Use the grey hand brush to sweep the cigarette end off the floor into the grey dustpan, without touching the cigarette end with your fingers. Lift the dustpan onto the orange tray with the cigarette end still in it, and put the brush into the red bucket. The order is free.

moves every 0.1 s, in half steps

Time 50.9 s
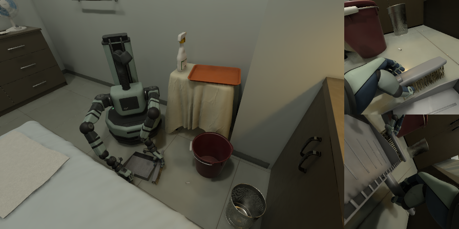C540 R407788409513596474593480470016t513521604i518549606m503550606r491551602e342693455 L459784434488581442402501521045t513490604i518432605m503431605r489431602e457686480

Li500505500m500505500r500505500
Lt500496500i500505500m500505500r500505500
Lt500496500i500505500m500505500r500505500
Lt500496500i500504500m500505500r500505500
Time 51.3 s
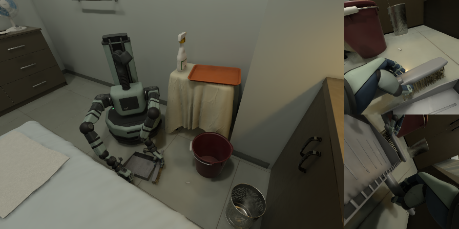C540 R407788409513596474593480470016t512521604i518549606m503550605r491551602e342693455 L459784434488581442402501521035t513485604i518438605m503437605r489437602e457686480

Li500504500m500505500r500505500
Lt500494500m500501500r500505500
Lt502477494i499511497m501505498r500503499
Lt503463486i499518494m501509497r500505498
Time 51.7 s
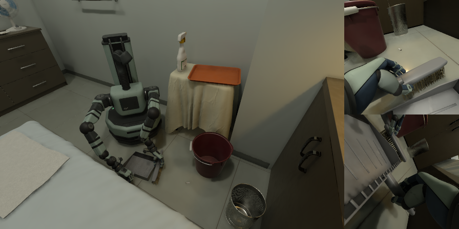C540 R407788409513596474593480470016t512521604i518549606m503550605r491551602e342693455 L459784434488581442402501521032t513484605i518440605m503439605r489440603e457686480

L500496500t504460482i499521493m501511496r501507498
L504476501t504460482i499524492m500513496r501506498
L513456501500498500500
L532444503499492498500t503461482
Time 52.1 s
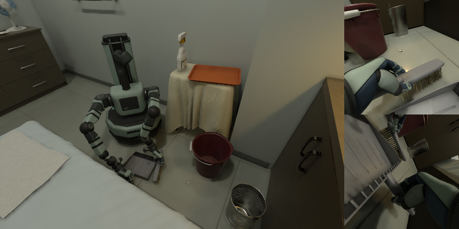C540 R407788409513596474593480470016t512521604i518549606m503550605r491551602e342693455 L460780434488581443402501521029t514482604i516439605m503440605r489441602e458682480

L552446508498484494500e534466509
L574458512500476492500e536480509
L591472514501468489500e529492506
L598482509501464487500
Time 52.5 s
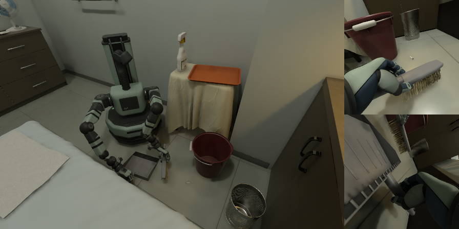C540 R407788409513596474593480470016t512521604i518549606m503550605r491551602e342693455 L475772436502582442400506505029t514482604i516439605m503440605r489441602e465677482

R500498500500502500500t503538482i497473484r500495498 L598488499501464487500
R502498501500508500500 L596496485501466487500
R507496502501516498500 L595500475501466487500
R514496504505526496500 L590504466501466489500
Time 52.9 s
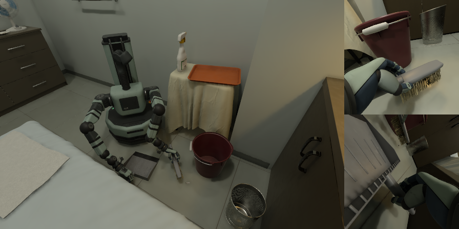C540 R407788409511596474591480465016t511521604i518548605m503550605r491551602e343693455 L496771433524581446403515480029t514482604i516439605m503440605r489441602e468682482

R516496506507534494500e502508499 L583506462501468489500t501461482i501525491r500504500
R518498505507538494500 L563504467500474492500
R518498505507538494500t508540481i497476486 L543502475500484494500
R521496507507538494500 L521498488499492496500r501506499
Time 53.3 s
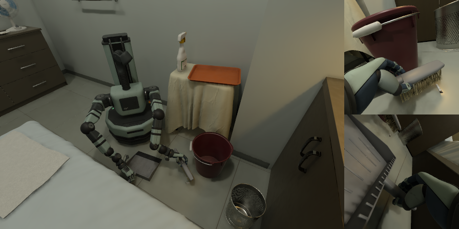C540 R411788411508597477579479442016t507520604i518546604m503550605r491554603e344693455 L510772427538580453410520462029t512482604i516440605m503439605r489441602e465693481

R521496507505538495500t511540481i497477487 L507498496
R523496506505538495500
R525498507506538492500t512540481
R525498507504540493500
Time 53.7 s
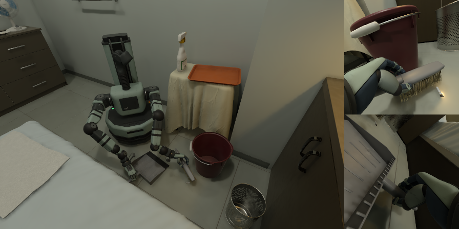C540 R415788412506598479559480422016t508520604i519547605m503550605r491553603e349695455 L511772427539579453410521461029t512482604i516440605m503439605r489441602e465694481

R527496509504538493500
R527496509504538491500
R527498507504538491500e527540509
R527498509502538491500t511541480i497476486m501489495
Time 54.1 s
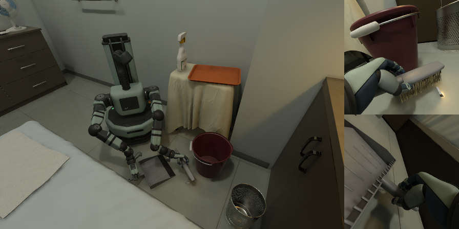C540 R421788414506598480535480408016t510520604i519547605m503550605r491552602e355701456 L511772427539579453410521461029t512482604i516440605m503439605r489441602e465694481

R527498509502538491500
R529498508499538490500
R529498508499538490500
R527498509500536492500
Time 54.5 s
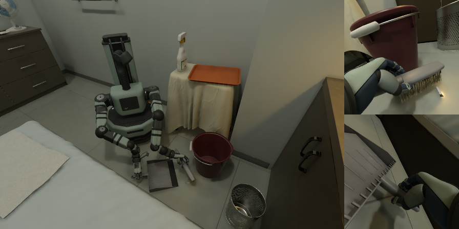C540 R427788415506598480507479402016t511520604i518548605m503550605r491552602e363710460 L511772427539579453410521461029t512482604i516440605m503439605r489441602e465694481

R526498509500534492500
R519498507498526494500
R512498505499516496500t509541480i498474485m501490496r499496499
hold
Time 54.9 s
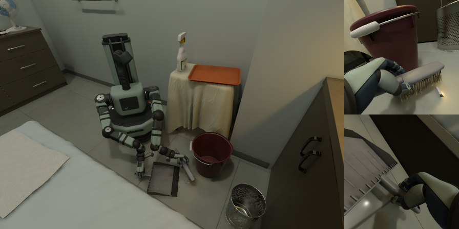C540 R431788417506598479488480403016t513520605i518548605m503549605r490550602e372714464 L511772427539579453410521461029t512482604i516440605m503439605r489441602e465694481

hold
hold
Rt503522493i499485494m500495498r500499500
Rt499500500i500499500m499500500r500501500
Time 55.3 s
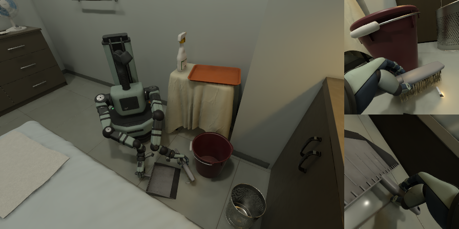C540 R431788417506598479488480403016t515520605i517549606m504549605r490549602e372715464 L511772427539579453410521461029t512482604i516440605m503439605r489441602e465694481

Rt499499500i501500500m500501500
R500498500i501500500r500502500
Rt500500499i500500499m501501500
Ri500501500m500502500r500502500
Rt500497499i500505499m500505500r500505500
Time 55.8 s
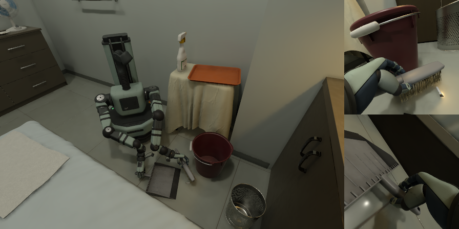C540 R431788417506598479488480403021t514517604i517551606m504551605r489551602e372715464 L511772427539579453410521461029t512482604i516440605m503439605r489441602e465694481

Rt499496500i500512499m500509500r500509500
Rt499494500i500513499m500512500r500510500
Rt499493500i500512500m500512500r500511500
Rt499492500i500511500m500512500r500512500
